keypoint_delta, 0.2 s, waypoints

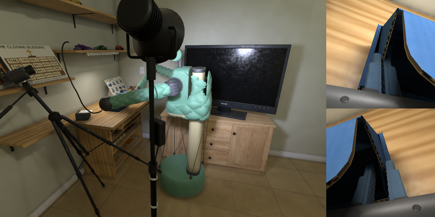R -461 543 2006, -85 45 26, 33 7 94, 18. L -510 542 1830, -87 45 21, 19 -7 98, 2. Base. Camera 1458, 0 32 95, 100 0 0

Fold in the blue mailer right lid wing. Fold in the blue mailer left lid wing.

R540474492504502508499501493 L500500499500501497501500506 B500500500
